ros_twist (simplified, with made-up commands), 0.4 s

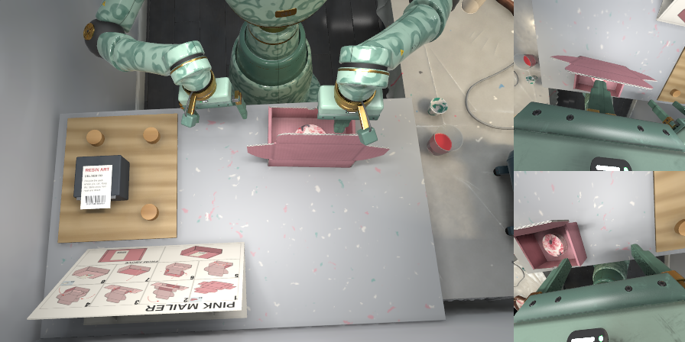R 438 -222 197, 15 18 -97, -17 -96 -20, 110. L 558 21 318, 8 -1 -100, -20 -98 0, 0. Base. Camera 820 -189 1086, -25 3 -97, 18 98 -1

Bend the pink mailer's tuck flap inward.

right_twist: {linear: {x: -0.001, y: -0.003, z: -0.001}, angular: {x: 0.00, y: 0.00, z: 0.00}}
right_gripper: {position: 0.110}
left_twist: {linear: {x: -0.001, y: -0.003, z: 0.000}, angular: {x: 0.00, y: 0.00, z: 0.00}}
left_gripper: {position: 0.000}
cmd_vel: {linear: {x: 0.000, y: 0.000}, angular: {z: 0.000}}
